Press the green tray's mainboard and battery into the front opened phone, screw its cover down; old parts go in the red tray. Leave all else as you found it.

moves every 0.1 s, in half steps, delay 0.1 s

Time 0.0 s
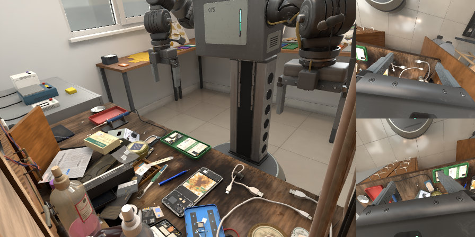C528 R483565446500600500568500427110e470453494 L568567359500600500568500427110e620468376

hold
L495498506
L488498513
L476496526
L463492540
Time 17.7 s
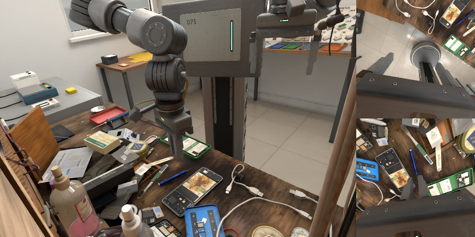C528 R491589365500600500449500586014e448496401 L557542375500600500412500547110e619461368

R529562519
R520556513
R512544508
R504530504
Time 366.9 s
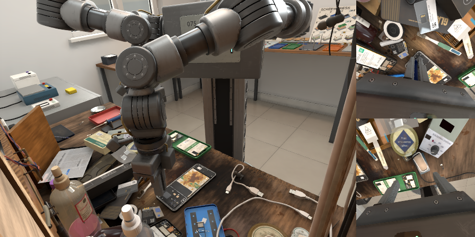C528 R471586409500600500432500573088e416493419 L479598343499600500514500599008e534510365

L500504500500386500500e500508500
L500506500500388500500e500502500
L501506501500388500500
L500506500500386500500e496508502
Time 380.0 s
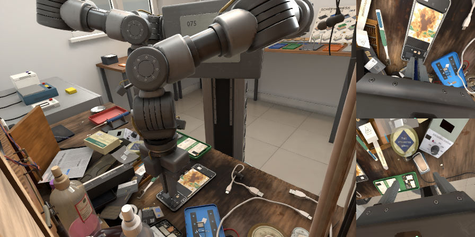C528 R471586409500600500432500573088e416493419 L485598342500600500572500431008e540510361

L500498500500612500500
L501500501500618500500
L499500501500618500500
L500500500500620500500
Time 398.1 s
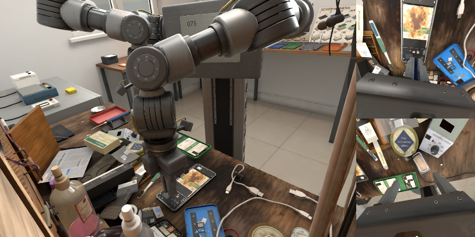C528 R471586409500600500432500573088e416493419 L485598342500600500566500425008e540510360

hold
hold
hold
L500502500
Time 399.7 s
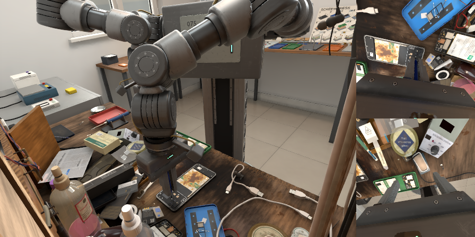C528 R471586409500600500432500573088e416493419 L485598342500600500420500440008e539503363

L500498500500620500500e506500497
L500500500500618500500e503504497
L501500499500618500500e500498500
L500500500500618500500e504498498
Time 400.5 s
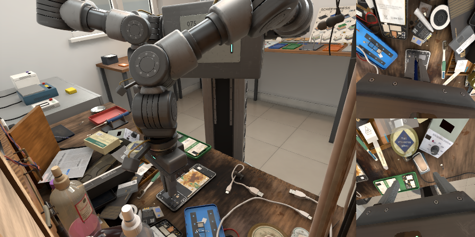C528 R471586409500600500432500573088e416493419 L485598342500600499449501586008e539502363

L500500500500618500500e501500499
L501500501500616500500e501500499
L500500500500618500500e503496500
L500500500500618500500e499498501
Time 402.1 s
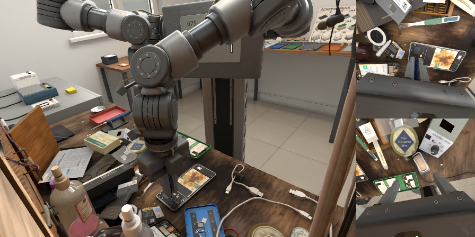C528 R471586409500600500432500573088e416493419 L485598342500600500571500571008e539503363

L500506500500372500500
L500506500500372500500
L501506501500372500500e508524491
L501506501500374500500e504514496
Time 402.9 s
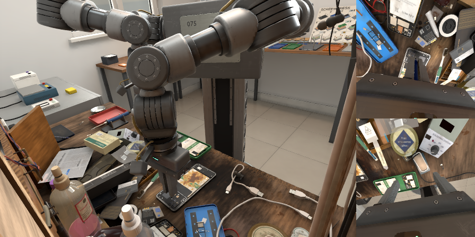C528 R471586409500600500432500573088e416493419 L485598342500600499417500555008e540510360

L500506500500372500500e499498501
L500506500500372500500
L500506500500372500500e496508502
L500506500501372501500e500500500
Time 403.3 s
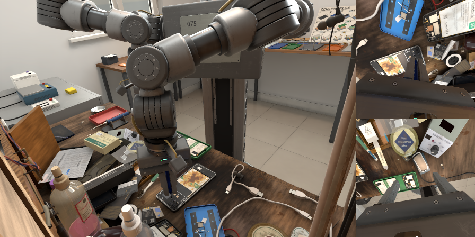C528 R471586409500600500432500573088e416493419 L485598342500600499405500470008e540510361

L500506500501374501500e500500500
L500506500501374499500e501504499
L500506500501374499500e496508502
L501506501500372500500e501504499
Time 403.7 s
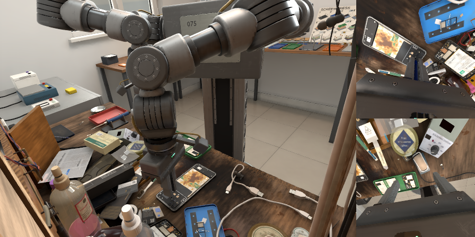C528 R471586409500600500432500573088e416493419 L485598342500600500474500403008e540510361

L501506501500374500500e501504499
L501506501501372501500e501506499
L500506500501380501500e501506499
L501506501500420500500
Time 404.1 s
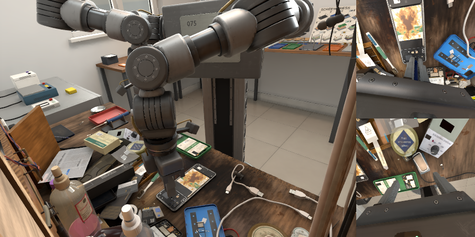C528 R471586409500600500432500573088e416493419 L485598342500600500549500413008e540510360

hold
hold
L500506500503498500500
hold
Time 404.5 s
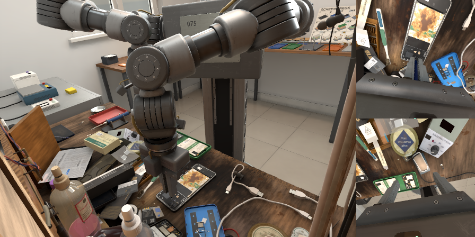C528 R471586409500600500432500573088e416493419 L485598342500600500576500435008e540511360

hold
L501502501
L501498501500508500500
L500496500500546500500
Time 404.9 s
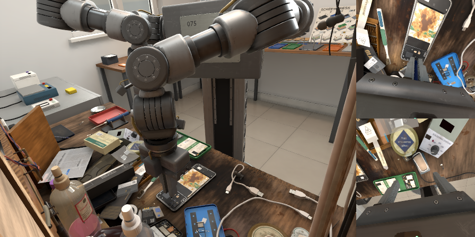C528 R471586409500600500432500573088e416493419 L485598342500600501576500435008e540511360

L500496500500588500500
L500498500500612500500e495470509
L500500500500618500500
L500500500500618500500
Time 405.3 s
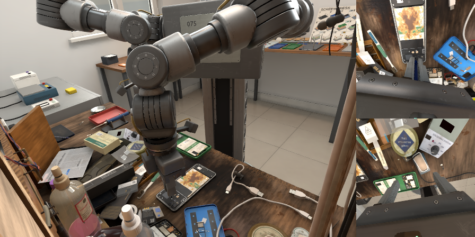C528 R471586409500600500432500573088e416493419 L485598342500600501533500406008e540507361

L500500503500620500500
L500498500500620500500e499486504
L500498500500618500500e499496501
L500500500500616500500e501502499
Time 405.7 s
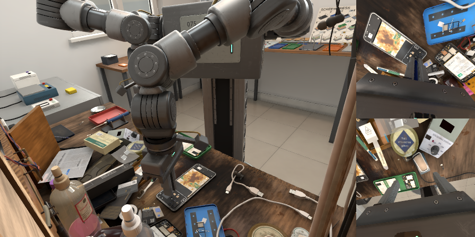C528 R471586409500600500432500573088e416493419 L485598342501600500451501413008e538503363

L500500500500618500500e503496500
L500500500500618500500e504498498
L500498500500618500500e504498498
L500500500500618500500e504498498
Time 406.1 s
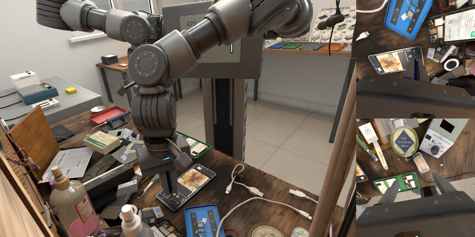C528 R471586409500600500432500573088e416493419 L485598342501600500402501478008e538502363

L500500500500620500500e503496500
L500500500500618500500e500498500
L501500501500618500500e501500499
L500500500500620500500e506500497
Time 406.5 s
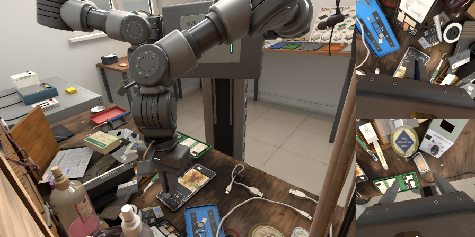C528 R471586409500600500432500573088e416493419 L485598342500600499425501566008e539502363

L500500500500618500500e504498498
L500500500500618500500e500498500
L500500500500616500500e501500499
L500500500500618500500e501502499
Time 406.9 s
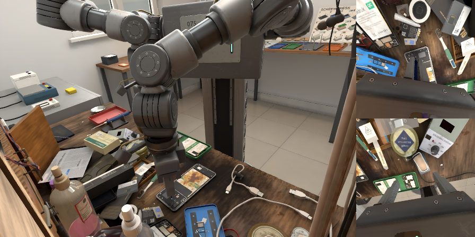C528 R471586409500600500432500573088e416493419 L485598342500600499500501600008e539502363

L501500499500618500500e501502499
L500498500501618499500e499500501
L500498500501612499500
L501502501500572500500e499498501
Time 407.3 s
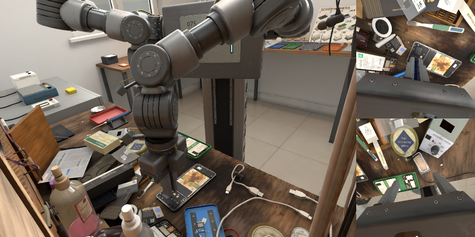C528 R471586409500600500432500573088e416493419 L485598342500600500567500574008e539502363

L501506501500528500500
hold
hold
hold
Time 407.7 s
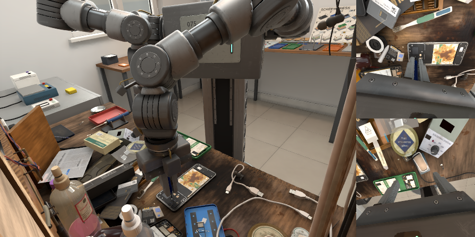C528 R471586409500600500432500573088e416493419 L485598342500600500587500549008e539502363

L500500500
L500498500
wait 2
L500502500
L501504499
hold
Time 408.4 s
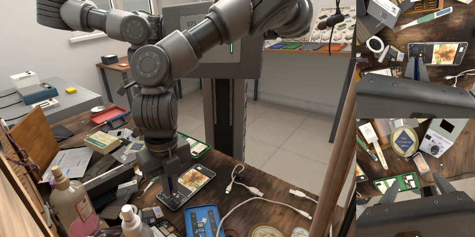C528 R471586409500600500432500573088e416493419 L485598342500600500587500549008e539502363

hold
L500504500500492500500
L500504500500484500500
L500504500500480500500
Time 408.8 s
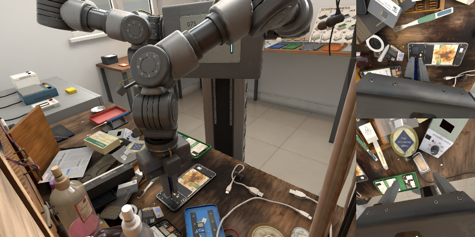C528 R471586409500600500432500573088e416493419 L485598342500600500585500552008e539502363

L500506500500470500500
L500506500500436500500
L500506500500398500500
L500506500500378500500
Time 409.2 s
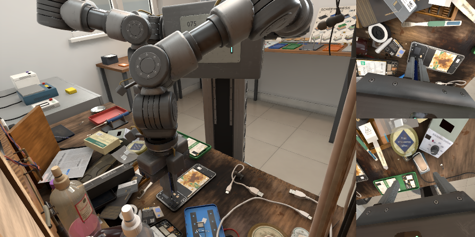C528 R471586409500600500432500573088e416493419 L485598342500600500563500578008e539504362

L500506500500374500500
L500506500500374500500
L500506500500374500500e505516494
L500506500500372500500e501504499
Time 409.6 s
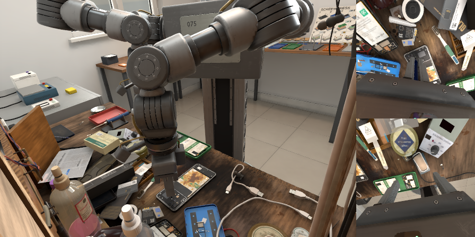C528 R471586409500600500432500573088e416493419 L485598342500600500469500595008e540510360

L500506500500374500500e500500500
L500506500500372500500e500502500
L500506500500374500500e500502500
L500506500500374500500e496508502
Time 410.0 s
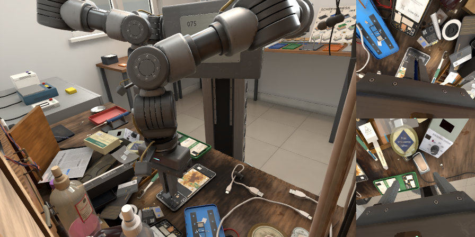C528 R471586409500600500432500573088e416493419 L485598342500600499411500545008e540510360

L500506500500374500500e496506502
L500506500500372500500e494504503
L500506500500372500500e500502500
L501506499500374500500e500502500
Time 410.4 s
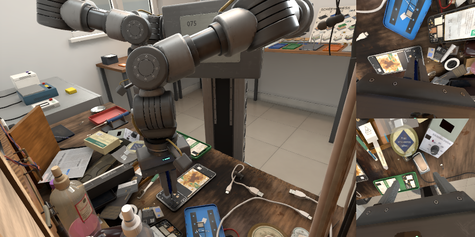C528 R471586409500600500432500573088e416493419 L485598342500600499409500459008e540510361

L501506499500374500500e500502500
L501506499501374499500e496508502
L501506499501374499500e496506502
L500506500500372500500e500500500
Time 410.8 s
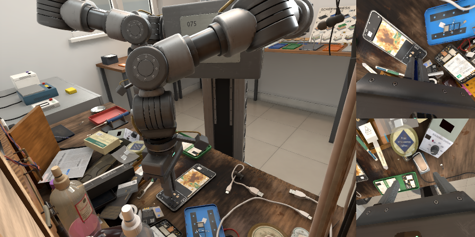C528 R471586409500600500432500573088e416493419 L485598342501600500485501401008e540510361

L500506500500372500500e501502499
L501506499500374500500e501506499
L501506499500382500500
L501506499500422500500
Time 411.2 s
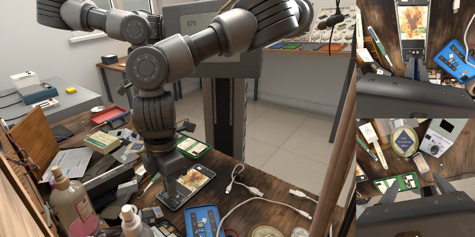C528 R471586409500600500432500573088e416493419 L485598342500600500567500425008e540511360

hold
L500506500500494500500
hold
hold
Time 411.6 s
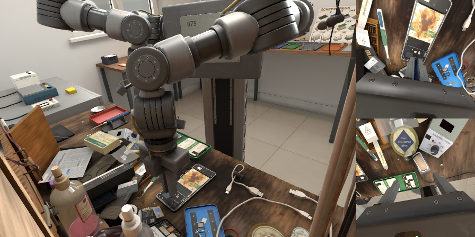C528 R471586409500600500432500573088e416493419 L485598342500600500576500435008e540512360

L501502499e499494501
L500498500500508500500e501482501
L500498500500546500500e497472506
L500498500500590500500
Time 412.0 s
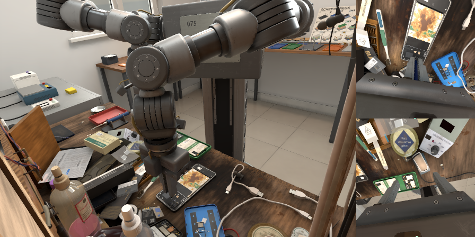C528 R471586409500600500432500573088e416493419 L485598342500600500572500431008e540510360

L500498500500612500500
L500498500500618500500
L500498500500620500500
L500498500500620500500
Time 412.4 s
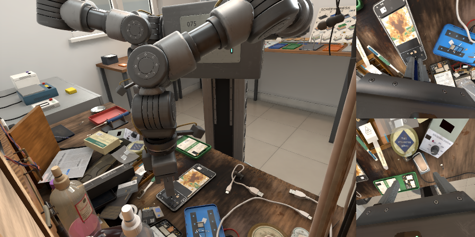C528 R471586409500600500432500573088e416493419 L485598342501600500503500400008e539505362

L501500501500618500500e497492503
L501500501500616500500e501502499
L500500500500616500500e503504497
L499500499500618500500e500500500
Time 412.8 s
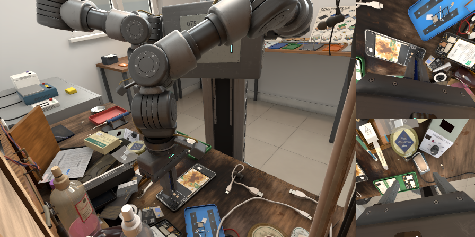C528 R471586409500600500432500573088e416493419 L485598342501600500427501432008e539503363

L500500500500620500500e499496501
L501500501500620500500e504498498
L500498500500618500500e504498498
L501500499500618500500e504498498
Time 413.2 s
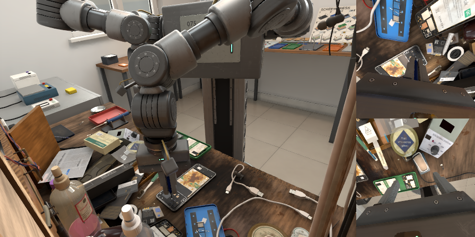C528 R471586409500600500432500573088e416493419 L485598342500600500400500510008e539502363

L500500500500618500500e501502499
L500500500500618500500e501502499
L500500500500616500500e506500497
L500500500500618500500e503496500
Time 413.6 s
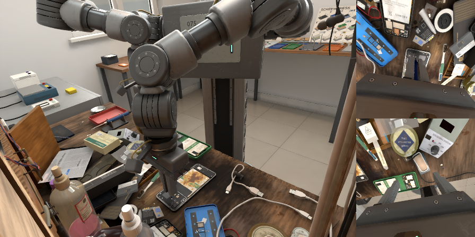C528 R471586409500600500432500573088e416493419 L485598342500600499449501586008e539502363

L500498500500618500500e500498500
L500498500500620500500e500498500
L500500500500618500500e503504497
L501500501500618500500
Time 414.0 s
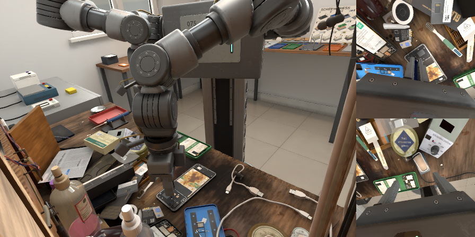C528 R471586409500600500432500573088e416493419 L485598342500600499521501598008e539502363

L500500500500618500500e499496501
L500500500500612500500e500500500
L500504500501570499500
L501504499500528500500
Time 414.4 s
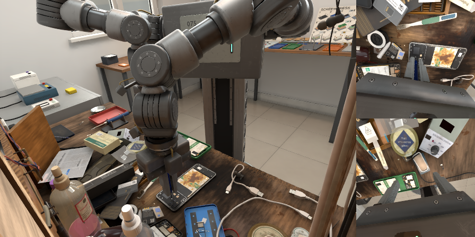C528 R471586409500600500432500573088e416493419 L485598342500600500586500551008e539502363

L500502500
hold
hold
L501502501501492499500
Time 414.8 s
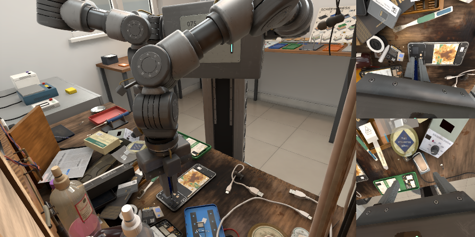C528 R471586409500600500432500573088e416493419 L485598342499600500587501549008e539502363

L501504501501484499500
L500504500500478500500
L500504500500470500500
L500504500500442500500
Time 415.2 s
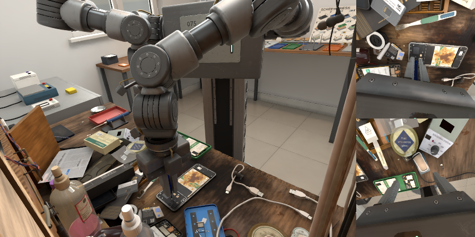C528 R471586409500600500432500573088e416493419 L485598342500600500581501559008e539502363

L500504500500410500500
L500504500500392500500
L500504500501388501500
L500504500501388501500
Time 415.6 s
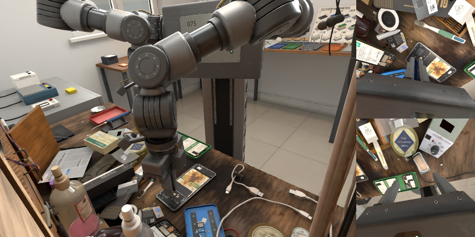C528 R471586409500600500432500573088e416493419 L485598342500600500531501595008e540506361

L500504500500388500500e505520494
L500504500500388500500e497510500
L500504500500388500500e496506502
L500504500500386500500e500502500
